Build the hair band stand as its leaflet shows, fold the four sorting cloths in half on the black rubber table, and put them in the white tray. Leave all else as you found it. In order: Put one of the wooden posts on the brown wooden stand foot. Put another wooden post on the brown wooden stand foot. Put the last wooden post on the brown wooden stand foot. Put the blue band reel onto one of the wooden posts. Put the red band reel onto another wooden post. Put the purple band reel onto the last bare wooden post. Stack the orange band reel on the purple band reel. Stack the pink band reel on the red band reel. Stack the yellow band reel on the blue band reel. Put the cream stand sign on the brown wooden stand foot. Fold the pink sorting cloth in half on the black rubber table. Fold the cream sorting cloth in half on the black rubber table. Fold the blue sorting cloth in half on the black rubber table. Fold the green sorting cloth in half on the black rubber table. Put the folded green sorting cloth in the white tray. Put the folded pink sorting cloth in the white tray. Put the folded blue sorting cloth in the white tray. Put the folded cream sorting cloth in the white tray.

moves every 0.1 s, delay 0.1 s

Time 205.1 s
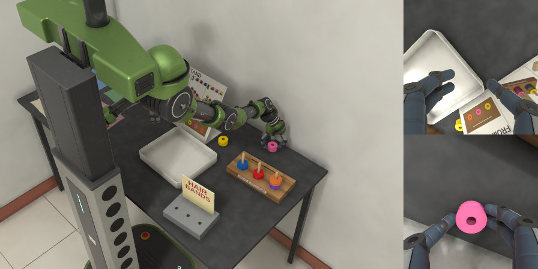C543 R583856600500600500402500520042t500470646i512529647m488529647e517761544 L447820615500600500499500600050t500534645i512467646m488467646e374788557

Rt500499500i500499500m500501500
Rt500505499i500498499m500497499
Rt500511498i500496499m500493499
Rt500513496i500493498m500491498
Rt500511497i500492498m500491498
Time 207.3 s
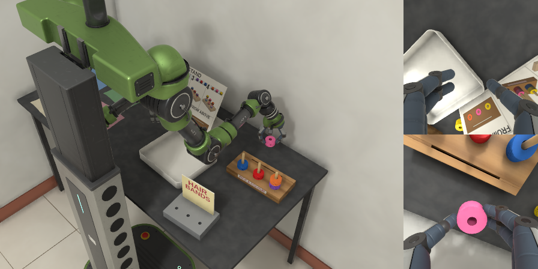C543 R575829582500600500402500520037t500473645i512527646m488528647e501781522 L447820615500600500499500600050t500534645i512467646m488467646e374788557

R482468456
R482473458
R483482461
R482489462
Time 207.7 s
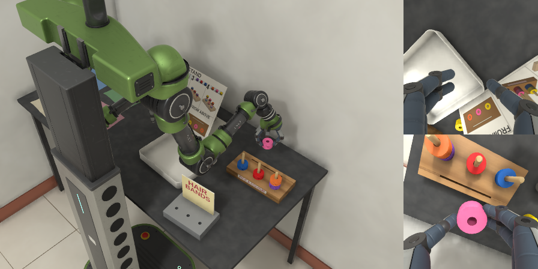C543 R570820568500600500402500520037t500473645i512527646m488528647e495785513 L447820615500600500499500600050t500534645i512467646m488467646e374788557

R482495463
R483498464
R485501467
R486503471
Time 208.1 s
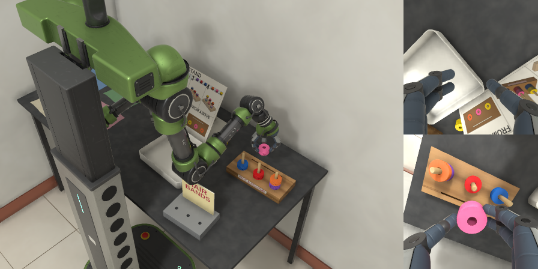C543 R565818557500600500402500520037t500473645i512527646m488528647e488788505 L447820615500600500499500600050t500534645i512467646m488467646e374788557

R489506477
R492509484
R495512490
R497512495
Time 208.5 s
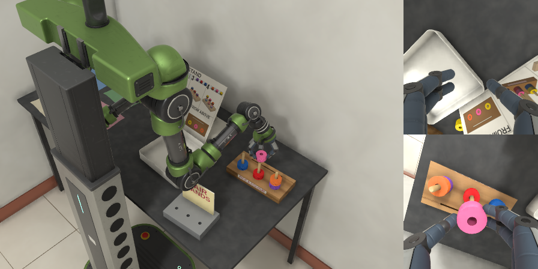C543 R561820550500600500402500520037t500473645i512527646m488528647e483790499 L447820615500600500499500600050t500534645i512467646m488467646e374788557

R498510498
R499507499
hold
hold
